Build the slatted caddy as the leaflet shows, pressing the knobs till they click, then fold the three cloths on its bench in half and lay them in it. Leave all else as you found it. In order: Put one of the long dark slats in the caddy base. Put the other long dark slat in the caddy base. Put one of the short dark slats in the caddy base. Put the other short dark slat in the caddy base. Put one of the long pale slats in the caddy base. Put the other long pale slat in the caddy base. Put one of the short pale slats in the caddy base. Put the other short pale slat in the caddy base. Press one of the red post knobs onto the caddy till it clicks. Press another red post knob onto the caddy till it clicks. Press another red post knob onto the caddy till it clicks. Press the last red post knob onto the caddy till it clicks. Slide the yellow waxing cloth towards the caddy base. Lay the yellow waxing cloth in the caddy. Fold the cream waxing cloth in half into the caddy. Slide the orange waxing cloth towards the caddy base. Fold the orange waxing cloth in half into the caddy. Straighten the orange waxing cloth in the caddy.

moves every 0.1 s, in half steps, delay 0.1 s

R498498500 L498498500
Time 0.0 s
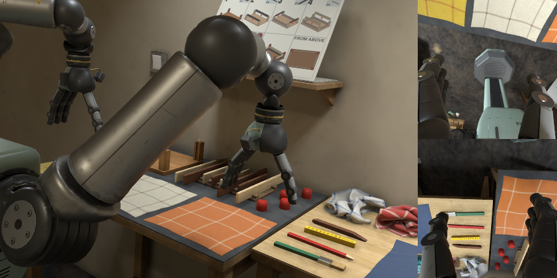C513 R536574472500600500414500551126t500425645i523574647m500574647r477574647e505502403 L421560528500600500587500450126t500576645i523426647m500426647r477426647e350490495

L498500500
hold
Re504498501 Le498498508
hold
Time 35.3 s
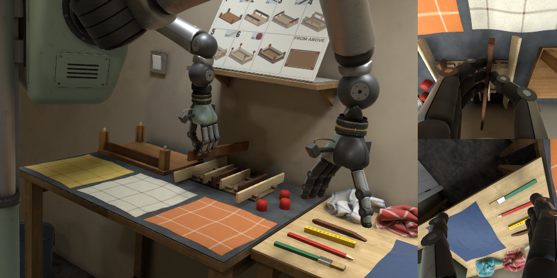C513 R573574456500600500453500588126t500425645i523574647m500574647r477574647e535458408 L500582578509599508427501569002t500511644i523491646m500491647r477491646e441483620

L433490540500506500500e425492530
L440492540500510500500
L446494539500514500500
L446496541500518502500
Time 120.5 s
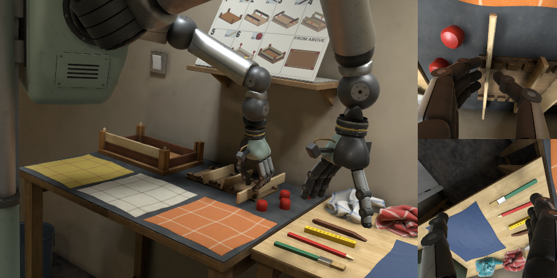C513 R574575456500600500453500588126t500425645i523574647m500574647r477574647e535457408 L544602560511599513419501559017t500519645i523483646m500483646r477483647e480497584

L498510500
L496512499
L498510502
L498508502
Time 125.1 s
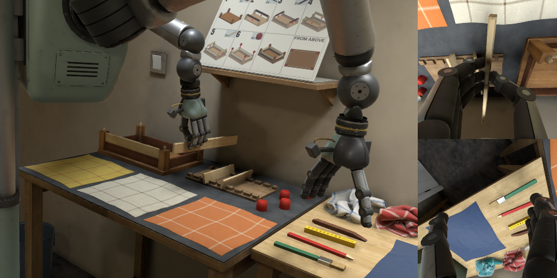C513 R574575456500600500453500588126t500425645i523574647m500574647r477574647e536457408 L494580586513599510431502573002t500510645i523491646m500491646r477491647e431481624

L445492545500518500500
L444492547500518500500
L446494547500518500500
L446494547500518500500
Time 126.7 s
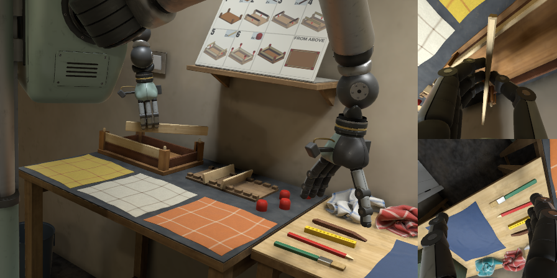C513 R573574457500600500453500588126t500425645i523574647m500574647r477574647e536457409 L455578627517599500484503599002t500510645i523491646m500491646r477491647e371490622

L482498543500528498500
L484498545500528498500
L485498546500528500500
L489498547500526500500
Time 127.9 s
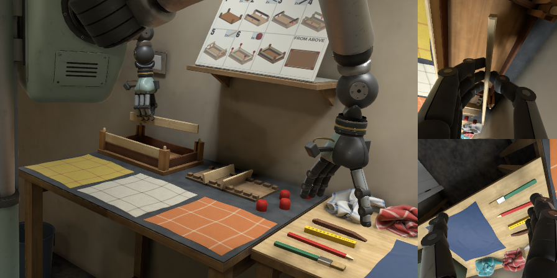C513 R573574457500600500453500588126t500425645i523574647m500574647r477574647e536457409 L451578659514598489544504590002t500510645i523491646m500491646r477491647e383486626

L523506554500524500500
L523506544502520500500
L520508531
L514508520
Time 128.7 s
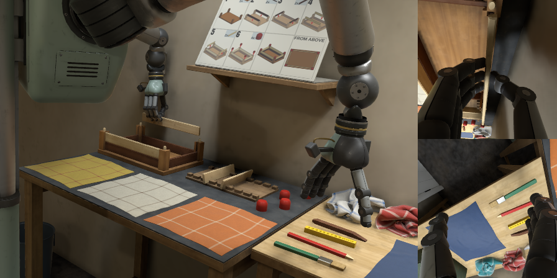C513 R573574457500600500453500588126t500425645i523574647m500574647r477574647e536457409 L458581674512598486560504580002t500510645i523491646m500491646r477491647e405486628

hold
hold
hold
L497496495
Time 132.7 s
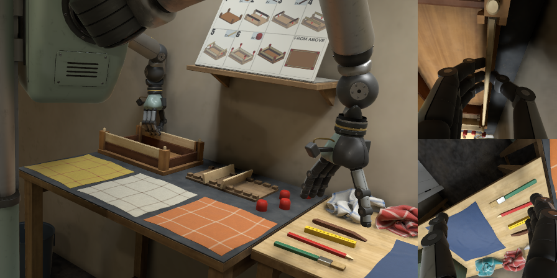C513 R573574457500600500453500588126t500425645i523574647m500574647r477574647e536457409 L458596674511598486561504579002t500511645i523491646m500491646r477491647e409492628

Lt500501500i500499500m500499500r500499500
hold
Lt500501500i500499500m500499500r500499500
Lr500499500
Lt500502500i500497500m500497500r500497500
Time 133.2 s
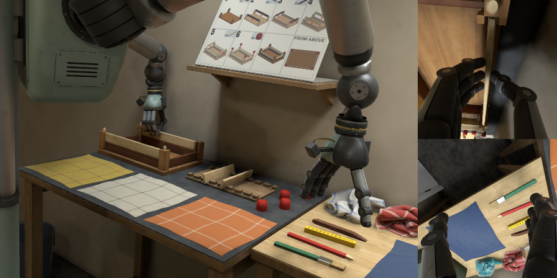C513 R573574457500600500453500588126t500425645i523574647m500574647r477574647e536457409 L458596674511598486561504579006t500513646i523489647m500489646r477489647e409492628

Lt500507499i500493500m500494500r500494500
Lm500494500
Lt500504499i500497500m500496500
Lm500499500
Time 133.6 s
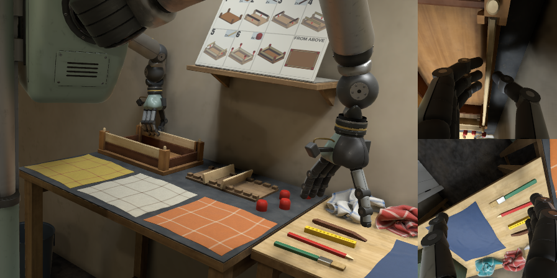C513 R573574457500600500453500588126t500425645i523574647m500574647r477574647e536457409 L458596674511598486561504579016t500518645i523483647m500484646r477484647e409492628

hold
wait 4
L499480496505500497500
L497462493510500494500
L491450486508500494500e445474500
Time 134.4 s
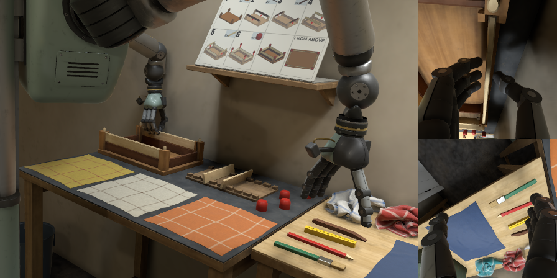C513 R574575457500600500453500588126t500425645i523574647m500574647r477574647e536457409 L458593673513598488561502579017t500518645i523483647m500483646r477483647e406492628

L484446472505500495500e439474496
L481456459505504497500
L480472450504510499500
L484488445508518500500
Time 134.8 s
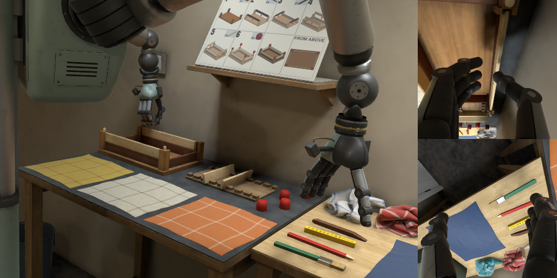C513 R573574457500600500453500588126t500425645i523574647m500574647r477574647e536457409 L454583666515599493564496577017t500518645i523483647m500483646r477483647e388487627

L490492444511526498500
L492496443510528500500
L495496439512528501500
L500496438513526499500
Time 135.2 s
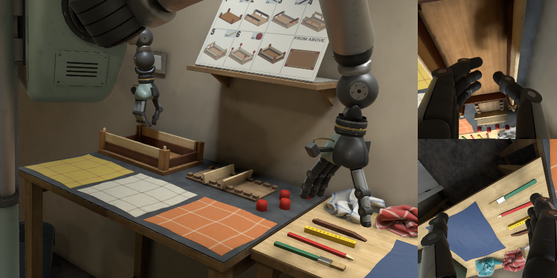C513 R573574457500600500453500588126t500425645i523574647m500574647r477574647e536457409 L453582655515599498577490564017t500518645i523483647m500483646r477483647e380488625

L504496437511528498500
L508498438510528500500
L512498439512528501500
L517498442513528499500
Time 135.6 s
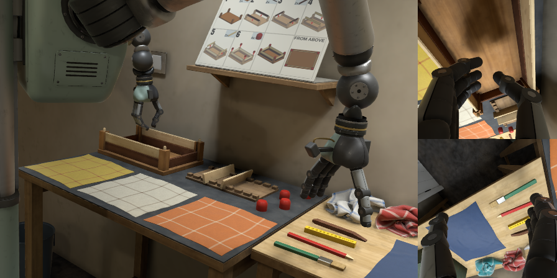C513 R573574457500600500453500588126t500425645i523574647m500574647r477574647e536457409 L454582642515599504588485545017t500518645i523483647m500483646r477483647e375489623

L518498447513528499500
L521498452512528501500
L527498455512528501500
L530498458511528498500
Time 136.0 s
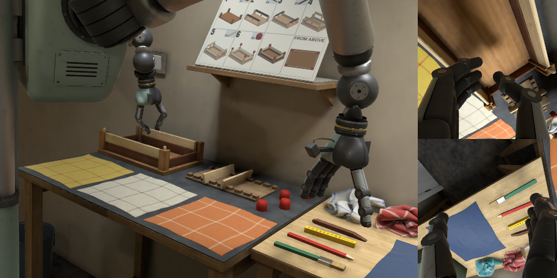C513 R573574457500600500453500588126t500425645i523574647m500574647r477574647e536457409 L460582630517598511596481521017t500518645i523483647m500483646r477483647e377489624

L532500458511528498500
L534500457513528499500e547488511
L537500455513528499500e554486514
L541498456513528499500e557484511
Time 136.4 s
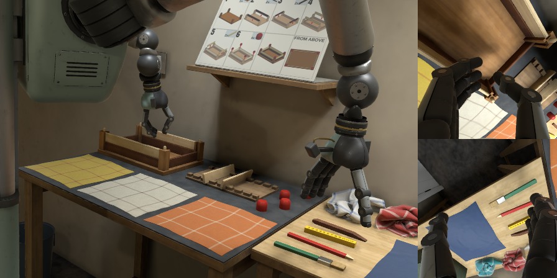C513 R573574457500600500453500588126t500425645i523574647m500574647r477574647e536457409 L466582622520597515598480501017t500518645i523483647m500483646r477483647e383488626

L541500454512528501500e565488511
L545500455512526501500
L545502455513526499500
L545500457513528499500
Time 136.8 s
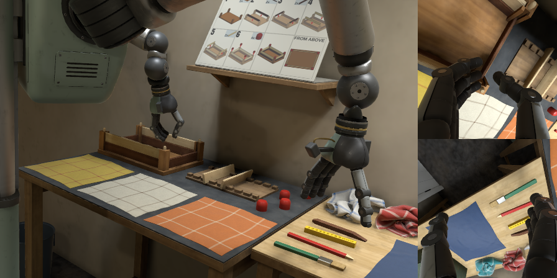C513 R574574457500600500453500588126t500425645i523574647m500574647r477574647e536457409 L478583611524595520595481476017t500518645i523483647m500483646r477483647e400485628

L545500457513528499500
L546502461511526498500
L545504463510524500500
L551506464508518500500e576496489
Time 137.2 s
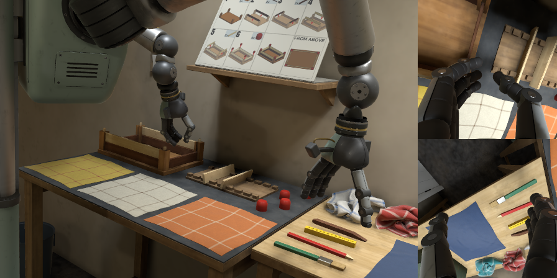C513 R573574456500600500453500588126t500425645i523574647m500574647r477574647e536457409 L487583603528593523589483458017t500518645i523483647m500483646r477483647e411484628

L559510466504514499500e584494484
L564518471504512499500e583500480
L563524475504510499500e579512479
L560528481504510499500e566522480
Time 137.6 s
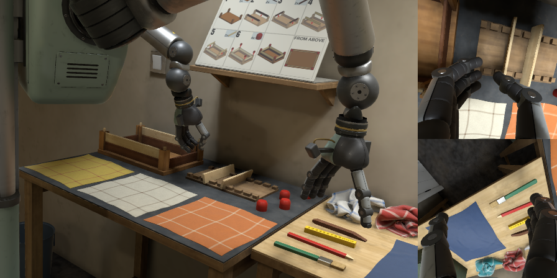C513 R574574456500600500453500588126t500425645i523574647m500574647r477574647e536457409 L502588596531592524584486447017t500518645i523483647m500483646r477483647e433484623

L554532488504510499500e556522480
L542534495504508499500
L529532500502506498500
L518530504
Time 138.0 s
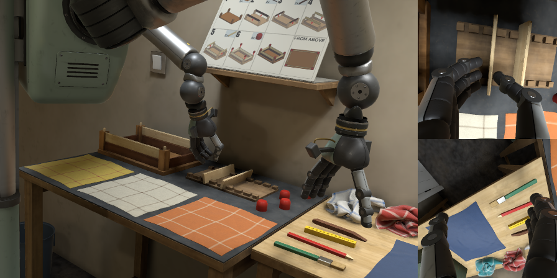C513 R574575456500600500453500588126t500425645i523574647m500574647r477574647e536457409 L513595594532591524580487442017t500518645i523483647m500483646r477483647e442489620

L509524506
L503512503
L498504500
hold
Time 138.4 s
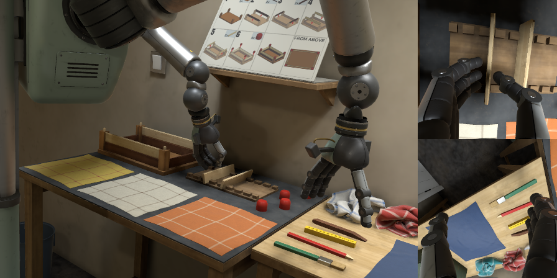C513 R574574456500600500453500588126t500425645i523574647m500574647r477574647e536457409 L514599595533591524580487441017t500518645i523483647m500483646r477483647e443491619

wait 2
L498498502
hold
L498500502
hold
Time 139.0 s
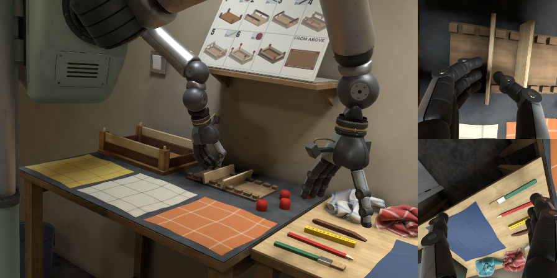C513 R574575456500600500453500588126t500425645i523574647m500574647r477574647e536457409 L514599595533591524580487441017t500518645i523483647m500483646r477483647e443491619

L498498502
hold
L498498500
L500504498
L500508498
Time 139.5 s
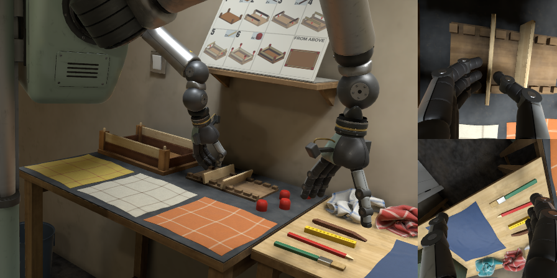C513 R574574456500600500453500588126t500425645i523574647m500574647r477574647e536457409 L514599595533591524580487441017t500518645i523483647m500483646r477483647e443491619

L500508498
L502508498498502500500
L502510498
L500510500
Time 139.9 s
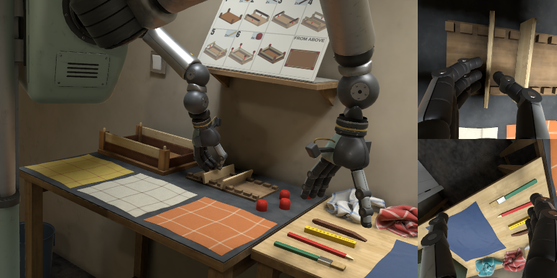C513 R574575456500600500453500588126t500425645i523574647m500574647r477574647e536457409 L515601595533592523579486441017t500518645i523483647m500483646r477483647e444492619

L500510498
L500508498
L500508498
L500510498498500500500
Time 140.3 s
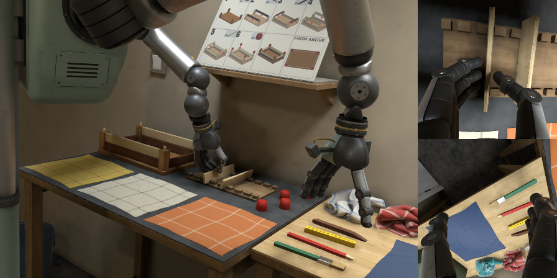C513 R574575456500600500453500588126t500425645i523574647m500574647r477574647e536457409 L516604595533592523579486441017t500518645i523483647m500483646r477483647e445494618

L498510498
L498510498500500500500
L500506498
hold
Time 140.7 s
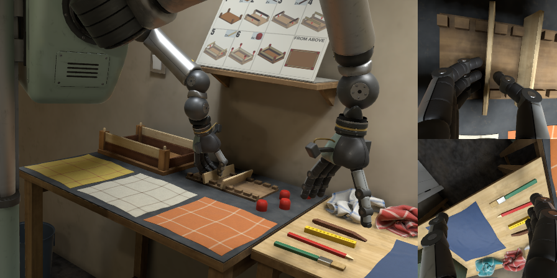C513 R574574456500600500453500588126t500425645i523574647m500574647r477574647e536457409 L516606594533592523580486441017t500518645i523483647m500483646r477483647e445496618

hold
Lr500501499
Lt500497500i500504500m500503500r500505499
Lt500496500i500505500m500505500r500506500
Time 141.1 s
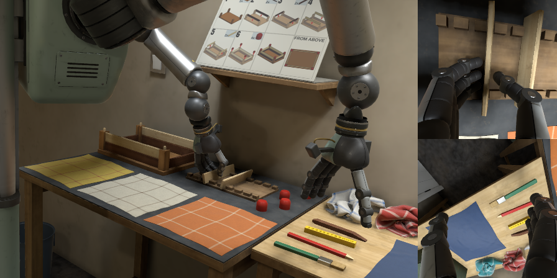C513 R574575456500600500453500588126t500425645i523574647m500574647r477574647e536457409 L516606594533592523580486441017t500518645i523484647m500483646r477484647e445496618

Li500505500
Lt500496500i500505500m500505500r500505500
Lt500496500i500505500m500505500r500505500
Lt500496500i500505500m500505500r500506500
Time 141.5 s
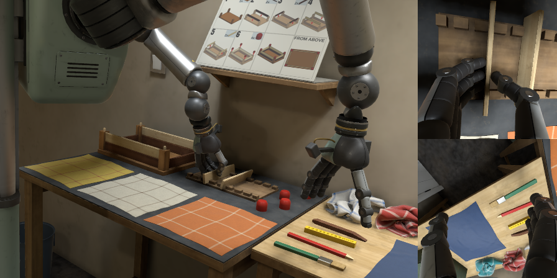C513 R574575456500600500453500588126t500425645i523574647m500574647r477574647e536457409 L516606594533592523579486441007t500514645i523490647m500489647r477490647e445496618

Lt500501500i500503500m500505500r500501500
Lt500499499m500500499r500502499
Lt500490496i500505497m500504498r500506497
Lt500480491i500509496m500507496r500510496
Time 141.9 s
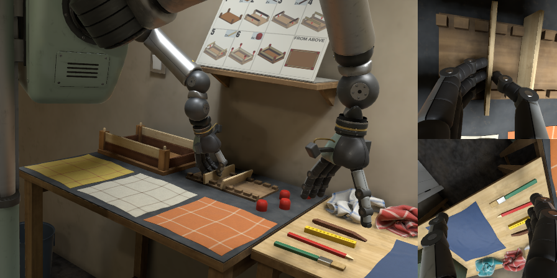C513 R574574456500600500453500588126t500425645i523574647m500574647r477574647e536457409 L516606594533592523579486441006t500515645i523491647m500491647r477491647e445496618

Lt500476488i500511494m500511495r500512494
hold
Li500512494r500513494
Lt500479489m500511495
